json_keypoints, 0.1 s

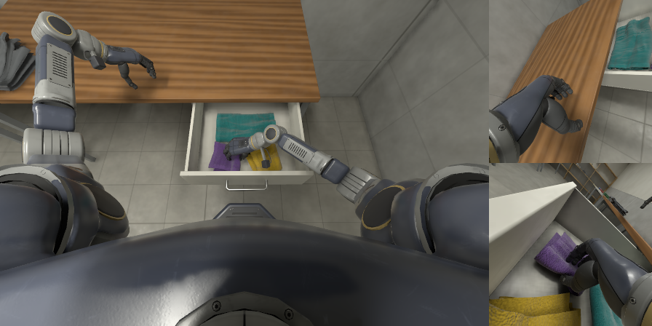R 388 42 664, 0 20 -98, 0 98 20, 32, tips 17 24 125, 21 70 127, 3 72 126, -15 73 124, -31 75 111. L 612 379 888, 0 0 -100, -71 71 -1, 62, tips 15 -8 124, 21 -86 125, 4 -86 126, -12 -86 122, -27 -88 110. Base. Head 0 69. Camera 89 1 1378, 36 0 -93, 0 -100 0
{"right": {"points": [388.4, 18.0, 781.2, 388.2, 16.7, 658.4, 388.4, 67.3, 668.7], "thumb": [17.2, 24.1, 125.0], "index": [21.1, 69.7, 126.8], "middle": [3.4, 71.8, 126.2], "ring": [-14.7, 72.8, 124.2], "little": [-30.5, 74.9, 111.5]}, "left": {"points": [611.4, 379.1, 1007.7, 582.8, 407.8, 887.5, 640.8, 349.4, 888.0], "thumb": [15.0, -8.5, 124.0], "index": [21.2, -85.9, 125.4], "middle": [3.9, -85.6, 125.5], "ring": [-12.1, -86.2, 121.6], "little": [-27.3, -87.6, 109.7]}, "base": [0.0, 0.0, 0.000], "head": [-0.001, 1.201]}

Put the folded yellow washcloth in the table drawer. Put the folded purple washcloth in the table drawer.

{"right": {"points": [387.5, 23.0, 781.5, 387.2, 0.4, 655.6, 387.5, 87.9, 671.3], "thumb": [14.0, 5.6, 123.9], "index": [21.1, 90.1, 123.2], "middle": [4.5, 89.6, 123.6], "ring": [-13.0, 85.0, 121.6], "little": [-27.9, 85.3, 109.8]}, "left": {"points": [611.5, 379.2, 1007.9, 582.8, 407.9, 887.7, 640.8, 349.5, 888.1], "thumb": [15.1, -8.4, 124.0], "index": [21.2, -85.7, 125.4], "middle": [3.9, -86.1, 125.0], "little": [-28.0, -89.9, 108.9]}, "base": [-0.1, 0.0, 0.000], "head": [0.000, 1.199]}
